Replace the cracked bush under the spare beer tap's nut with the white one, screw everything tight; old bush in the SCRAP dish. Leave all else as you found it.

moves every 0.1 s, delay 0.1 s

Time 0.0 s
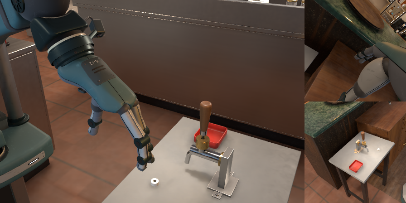C529 R480573345502600500574499432096t515488623i523605624m506606625e395560414

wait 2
Ri501500500
Ri502500500m501500500
Rm502500500
Rm502500500
hold
Ri501500500
hold
Rt500501500i500499500m500499500
R502501505497499497500t500511501i500485501m500488500
R505502513492497491500t500513501i500485501
R508503524489495487500t500513501i500489500m500488500
R512505531488494485500t500506500m500495500
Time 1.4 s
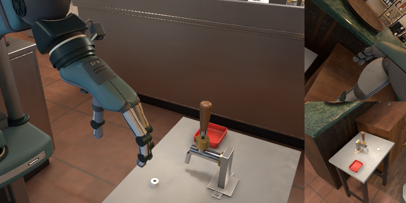C529 R482574347507600496575492434083t515497624i524593626m506597625e391557419

R518509537490493487500t500504500m500495500
R521510542493491490500t500504500i500498500m500499500
R523510545496490494500t500509500i500496500m500496499
R526510546498490497500t499500500i501500500m500499500
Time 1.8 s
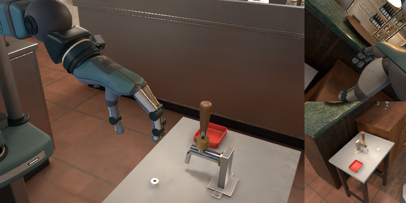C529 R489577360526595483577469444071t515504624i524589625m506591625e379550432

R527510546500490499500t500497500i500501500
R527510547500490500500i500502500
R526510547500490500500t500498500
R526510547500490500500
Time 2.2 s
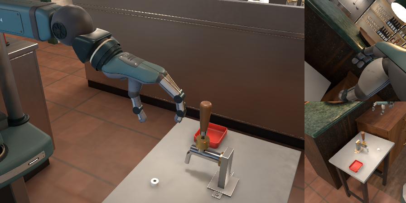C529 R499581378530594485583466456069t515505624i524589625m506590625e379550435

R526510547500490500500
R527510547500490500500
R527510547500490499500
R526510547500491499500
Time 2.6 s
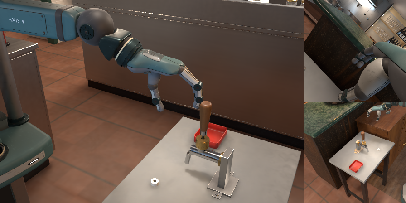C529 R510585397532594489589466469070t515504624i524589625m506590625e383550437

R524510544500491499500
R522508540500492499500
R519507534500493499500
R515505528500495499500
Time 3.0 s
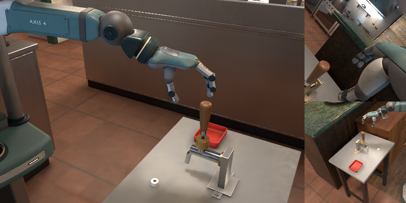C529 R520589414534594493592465480070t515504624i524589625m506590625e389552439

R509504519500497499500
R504501509
hold
R500500501500500500500
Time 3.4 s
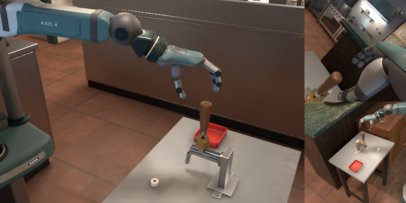C529 R525591422535593494592464485070t515504624i524589625m506590625e392553440

hold
hold
R503505500505503503500
R505510500510506506500
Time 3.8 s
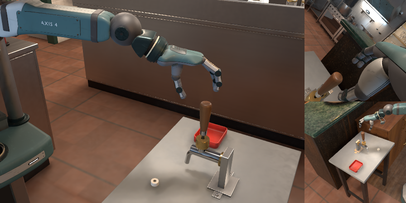C529 R525591422535593494592464485070t515504624i524589625m506590625e392553440

R508513500513508508500
R507513500513509507500
R506513500513510507500
R506513500512510506500
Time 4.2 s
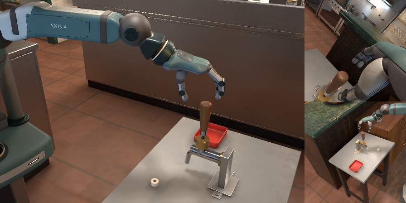C529 R527595423526596506593477471070t515504624i524589625m506590625e398556439

R507513501512510506500
R507513501512511506500
R506514501512511505500
R505513500510510505500
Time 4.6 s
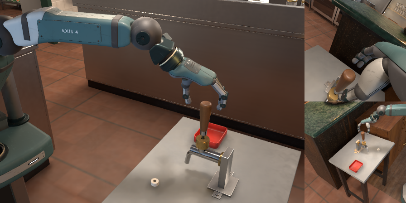C529 R529601424520596520589491454070t515504624i524589625m506590625e404559437

R503508500507507503500
hold
hold
hold
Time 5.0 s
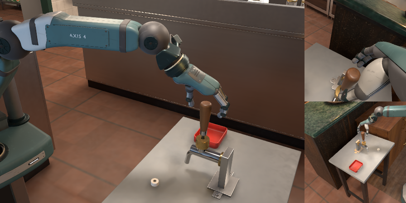C529 R531604424518594528584500445070t515504624i524589625m506590625e408562437

R500500500499499500500t500506500i500494500m500494500
R501500500498498501500t500512500i500487500m500488500
R501499500499499500500i500488500m500488500
R500500499501501500500t500511500i500488500m500488500
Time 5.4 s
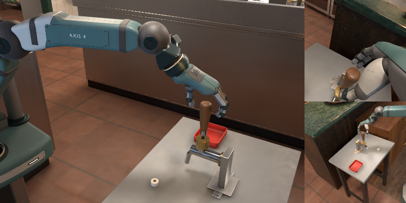C529 R531604424517595527584500446059t515509625i524583625m506584625e408562437

Rt500510500i500488500m500488500
Rt500509500i500488500m500488500
R500500500t500510500i500489500m500488500
Rt500511500i500495500m500494500
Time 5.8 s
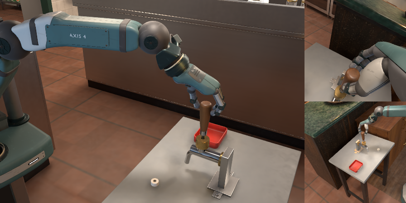C529 R531604424518594528584500445031t515522625i524567625m506568626e408562437

Rt500504499m500498499
Rt501514495i498493497m500493496
Rt502523492i498488496m500488494
Rt503526491i498487495m500487494
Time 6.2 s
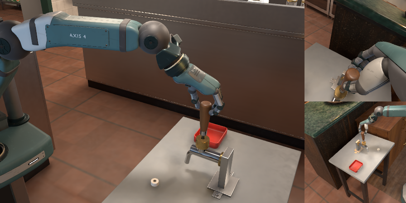C529 R531604424518595528584500445025t515525625i524564626m506566626e408562437

R500499500499499500500t503527491i498486496m499486495
R501499501496495502500
R501499502492489504500t502527491
R502499502490486505500i498486495
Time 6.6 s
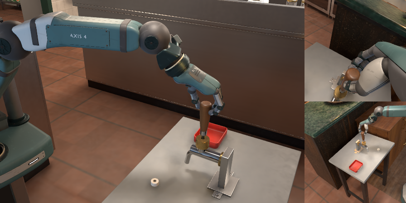C529 R531604424516595526585500448023t516526624i524563625m506564625e409562437

R501498502489485505500
R501498503489485504500
R501498503489484504500
R501498503489484503500t497527491
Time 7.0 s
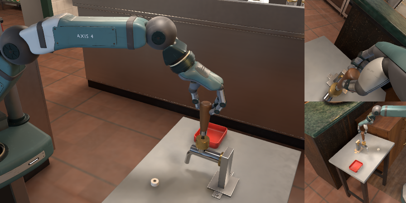C529 R531605424505599514594500466022t519526624i525562625m505563625e413565437

R501498503489484502500
R500499503489484502500
R500499502489484501500t494527491i497488496m501489495
R500499502489485500500
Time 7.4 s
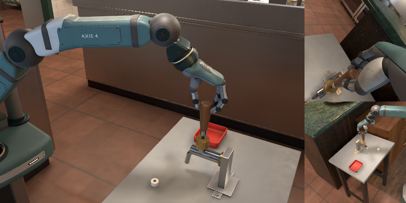C529 R531604424500600499599500488022t521526624i525562625m505563625e415567437

R499499502489485500500t492526491
R499499502489484500500
R499499502488484499500t490525491m500487494
R499499502488485498500
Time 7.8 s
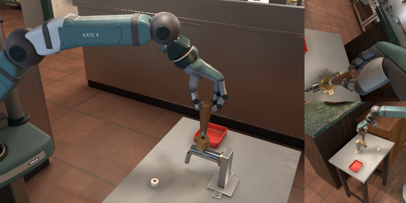C529 R531604425501599484600500509021t521527624i523562625m506564626e415567438

R499500501488485497500
R499500501488485496500t489525491
R498500501488486495500
R498500500488486495500
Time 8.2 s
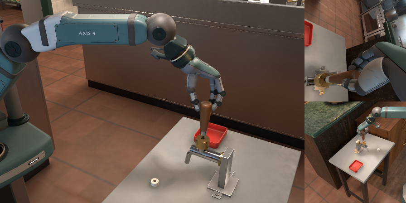C529 R531604425509594469595500530022t520527624i523562625m506564626e412564439

R499500499488487495500
R500499498492492496500i499490497m500485493
hold
R501499497499499499500
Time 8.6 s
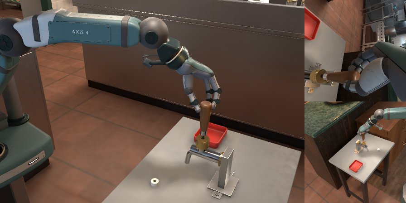C529 R530605426521588458589500545022t516526624i524561625m506565626e407561440

hold
hold
R500500499500500500500i498492497
hold
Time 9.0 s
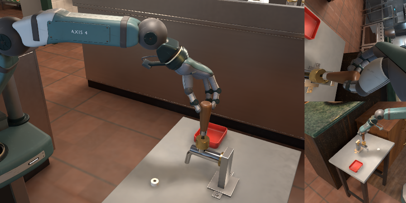C529 R530605426522588457589500546022t516525624i524560624m507565626e407560440

hold
hold
R500500500
hold
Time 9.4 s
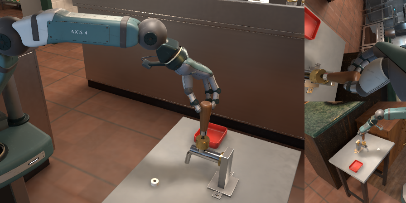C529 R530605426522588457589500546022t514525624i524560624m507565626e406560440

Rt497527491i499494499
hold
Rt499526491
R501499498500501500500t499513497i499498499m499493497
R502498496501502501500t500499500i500500499m500501500
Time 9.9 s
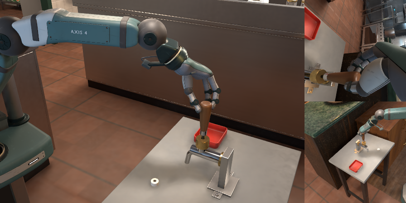C529 R530605426522588457589500546022t512525624i524559625m507565626e406560440

R502498495t500498500i500503500m500502500
R502498496501502500500t499496500i500504500m500504500
R500499497501501500500t500491499i501513500m500511499
Rt501479499i500527500m500522499
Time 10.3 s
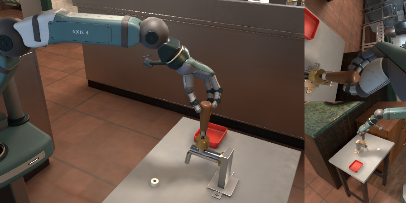C529 R531604425521588458590500544029t513521625i525563625m507567626e407561440

Rt502475499i499534500m500527499
R501500499505505502500t502483500i499522500m500520500
R502499498514515506500i499510500
R503498496521524507500
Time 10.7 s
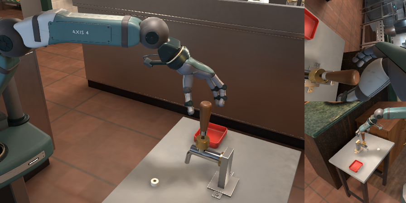C529 R531604425519589459591500542083t514497624i524596625m507594625e408561440

R503498496523527506500
R501497495522528503500m499500500
R500498495521529501500
R494498497517523500500
